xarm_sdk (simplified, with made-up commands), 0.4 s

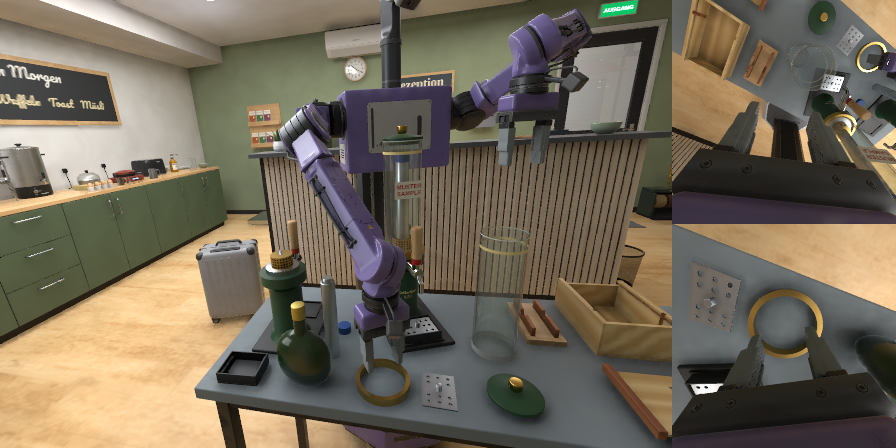R 580 -192 61, 0 1 -100, 16 -99 -1, 52. L 486 136 421, 0 -1 -100, 0 -100 1, 60. Base. Camera 1066 -323 498, -95 11 -29, 13 99 -7
right.set_servo_cartesian([579.9, -192.1, 61.3, -179.5, 0.0, 9.3])
right.set_gripper_position(466)
left.set_servo_cartesian([485.6, 135.5, 421.0, 179.7, -0.2, -0.2])
left.set_gripper_position(546)
base.move(0.0, 0.0, 0.0)

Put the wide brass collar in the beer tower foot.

right.set_servo_cartesian([580.4, -192.9, 23.1, -179.8, 0.1, 9.6])
left.set_servo_cartesian([485.8, 135.5, 421.0, 179.7, -0.2, -0.2])
